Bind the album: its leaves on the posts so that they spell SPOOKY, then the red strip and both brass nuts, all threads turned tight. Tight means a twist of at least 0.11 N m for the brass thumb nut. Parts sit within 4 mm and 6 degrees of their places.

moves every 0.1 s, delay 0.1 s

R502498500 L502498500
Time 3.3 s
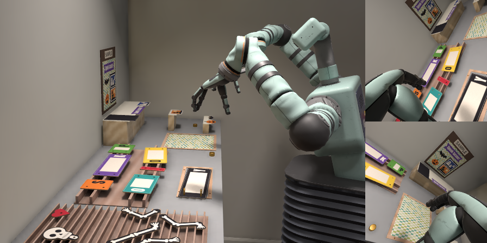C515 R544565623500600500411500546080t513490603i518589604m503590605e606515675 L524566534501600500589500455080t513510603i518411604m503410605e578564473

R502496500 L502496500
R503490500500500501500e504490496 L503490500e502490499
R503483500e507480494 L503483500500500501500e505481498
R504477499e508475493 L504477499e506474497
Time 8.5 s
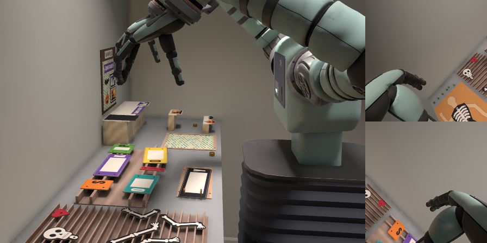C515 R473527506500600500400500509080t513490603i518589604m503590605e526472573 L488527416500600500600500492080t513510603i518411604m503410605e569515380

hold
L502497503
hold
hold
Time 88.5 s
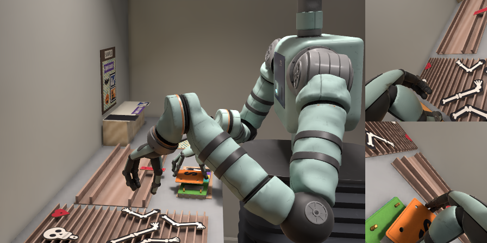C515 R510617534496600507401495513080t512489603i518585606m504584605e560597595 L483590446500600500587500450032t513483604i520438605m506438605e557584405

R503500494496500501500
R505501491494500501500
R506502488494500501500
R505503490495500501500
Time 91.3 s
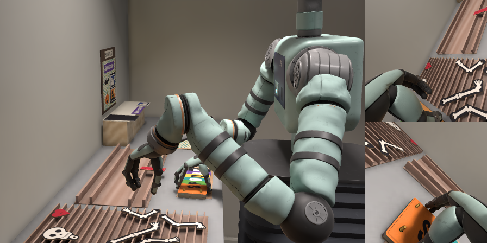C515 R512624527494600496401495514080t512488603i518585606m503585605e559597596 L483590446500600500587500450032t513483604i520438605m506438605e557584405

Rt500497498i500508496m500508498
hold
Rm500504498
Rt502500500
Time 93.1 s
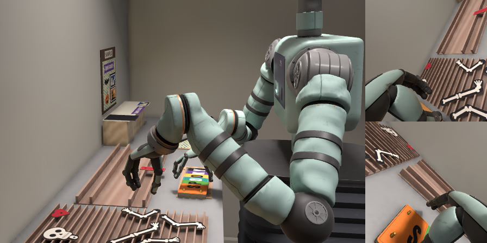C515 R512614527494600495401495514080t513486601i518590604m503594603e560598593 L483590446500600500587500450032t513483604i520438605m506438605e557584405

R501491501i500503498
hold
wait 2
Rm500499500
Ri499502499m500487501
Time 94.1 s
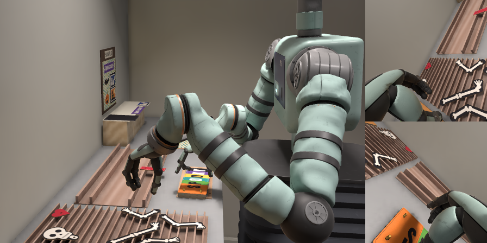C515 R512613527494600496401495514067t512488602i514588604m504546585e561599592 L483590446500600500587500450032t513483604i520438605m506438605e557584405

Ri499500500
Rm500498494
Rm500499495
R499499502500498500500t500505501i500495501
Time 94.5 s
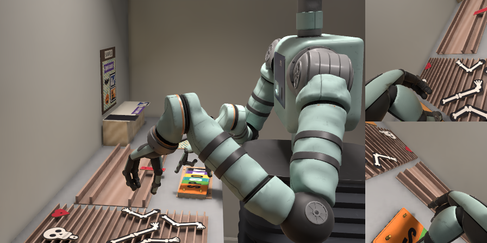C515 R512613527494600496401495514061t513489603i513589604m505537565e561599592 L483590446500600500587500450032t513483604i520438605m506438605e557584405

R496499505500493500500t500509500i500490499
R491500511500486500500t500511495i500489494
R485501517501479500500t500513488i500488487
R481502521501474499500t500512488i500489489
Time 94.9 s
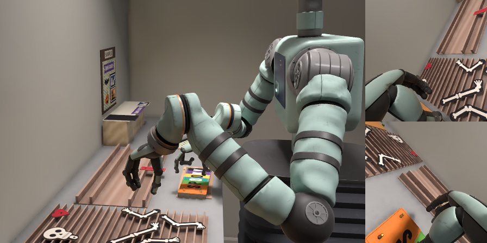C515 R508613531495600496400495494039t513503599i513574598m505536563e553590605 L483590446500600500587500450032t513483604i520438605m506438605e557584405

R479501523501471499500t500510492i500493494
R478501524501470499500t500501499i500499500m500500499e483447546
R478501524501469499500t500498499i500500499e487449538
R478501524501469499500t500502499i500498499
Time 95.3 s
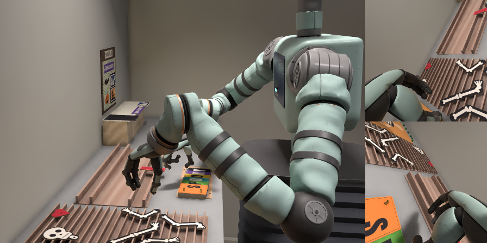C515 R498615542499600497413497450030t513509592i513568593m505536562e545569625 L483590446500600500587500450032t513483604i520438605m506438605e557584405

R478501523501469500500t500504498
R478501523501469500500t499500500
R478501524501469500500t500501499i501497499m500500499
R477500524501471500500i500499500m500500501
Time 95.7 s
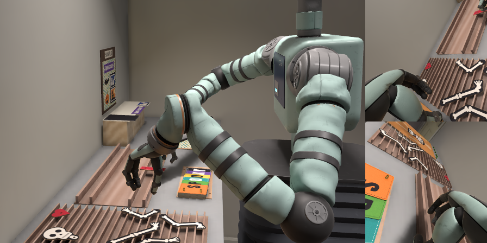C515 R488616552500600499446499416027t513511591i513565591m505536562e538551630 L483590446500600500587500450032t513483604i520438605m506438605e557584405

R478500522501473500500t500502499
R484500516500476501500
R490499511500482501500t500501500
R495499507500490500500
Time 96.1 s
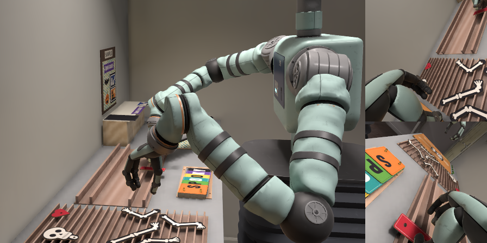C515 R480617560500600499478499402025t513513590i513565592m505536563e534548628 L483590446500600500587500450032t513483604i520438605m506438605e557584405

R499498502500496500500
hold
hold
hold
R501504500
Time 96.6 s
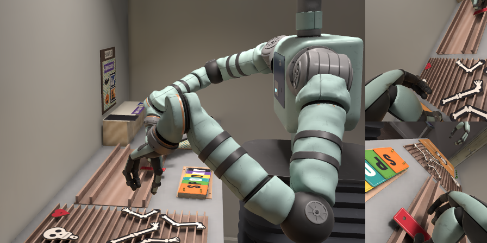C515 R479617560500600499481499402024t513514590i513565592m505536563e534549628 L483590446500600500587500450032t513483604i520438605m506438605e557584405

R501509500501500500500
R501513500
R502515499
R502513499
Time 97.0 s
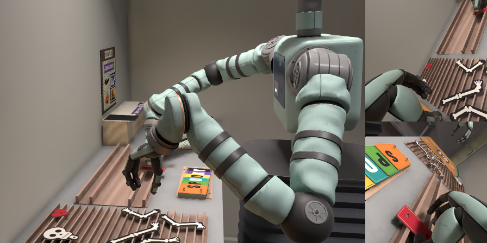C515 R479621560500600500482500402024t513514590i513565592m505536563e534551626 L483590446500600500587500450032t513483604i520438605m506438605e557584405

R501509500
R501504500
hold
hold
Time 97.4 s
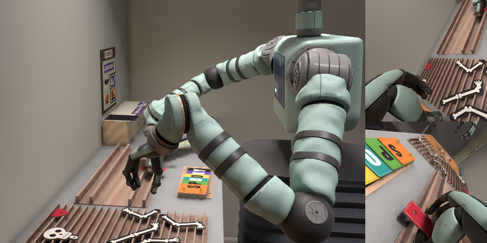C515 R479625560500600500482500402024t513514590i513565592m505536563e534554625 L483590446500600500587500450032t513483604i520438605m506438605e557584405

Rt501502501i500497500
Rt502504501i501495500
Ri501495500
Ri501495500
Rt501503500i500495500
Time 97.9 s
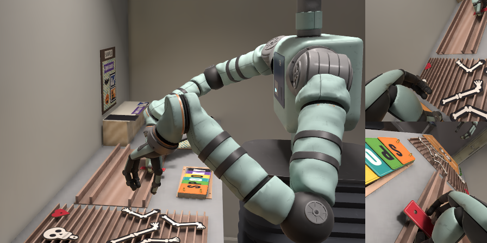C515 R479625560500600500482500402019t513516591i514560592m505536563e534554625 L483590446500600500587500450032t513483604i520438605m506438605e557584405

Ri500495500
Rt501503500i500495500
Rt501501500i500499500
Rt501502499i500498499m500500499
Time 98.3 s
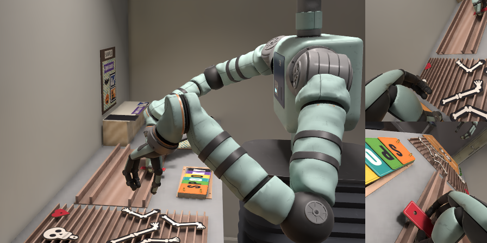C515 R479625560500600500482500402015t512518591i514556592m505536563e534554625 L483590446500600500587500450032t513483604i520438605m506438605e557584405

Rm501500497
Rt502503499i501496499
Rm500500497
hold
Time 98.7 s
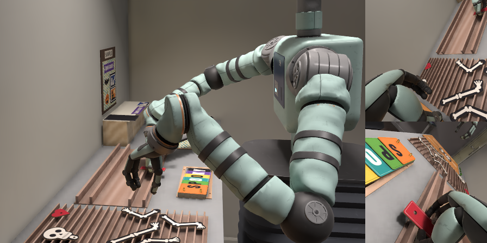C515 R479625560500600500482500402013t513520591i515556592m505536559e534554625 L483590446500600500587500450032t513483604i520438605m506438605e557584405

Rt501501499m500500498
hold
L502499501
R502496500 L504501506500501500500
R502492500 L506504513500502500500
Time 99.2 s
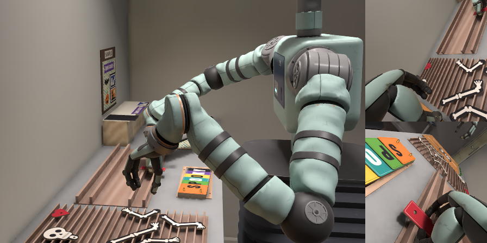C515 R479625560500600500482500402013t513520590i515556592m505536558e534554625 L483590447500600500587500450032t513483604i520438605m506438605e558584405

R501490500 L510507523500503500500
R501488500 L513511530500505500500e501512515
R502481498 L514512534500505500500e502515518
R506476494501500499500 L515513535500505500500e503514518
